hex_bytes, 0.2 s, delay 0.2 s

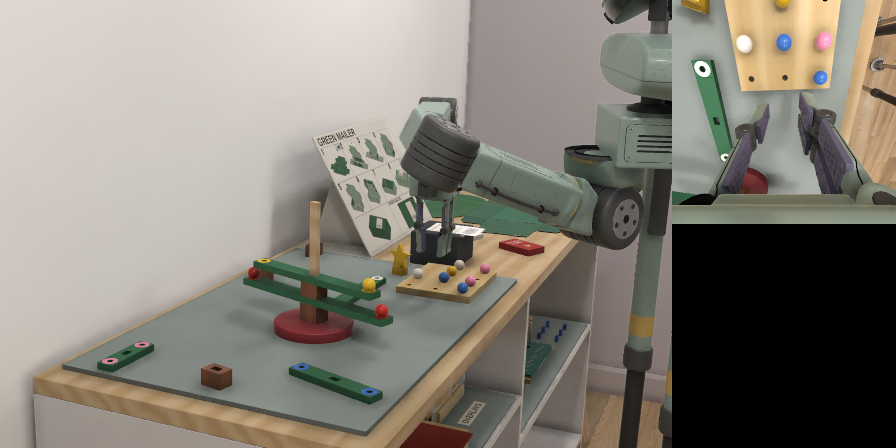R 192 467 1774, 0 100 -1, 89 0 -46, 33. Base. Camera 585, 0 24 97, 100 -2 0

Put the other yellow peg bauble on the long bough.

A247D6897802806871B8F800800800
